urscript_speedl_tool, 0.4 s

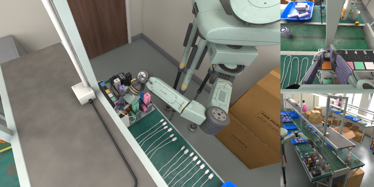R -120 716 383, -59 70 -41, -59 -3 81, 15. Base. Camera 928, 0 82 57, 100 0 0

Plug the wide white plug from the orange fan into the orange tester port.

speedl(in_tool([-0.023, -0.001, 0.021, 0.00, 0.00, 0.00]), a=5)
rq_move(255)
set_base([0.000, 0.000, 0.000])
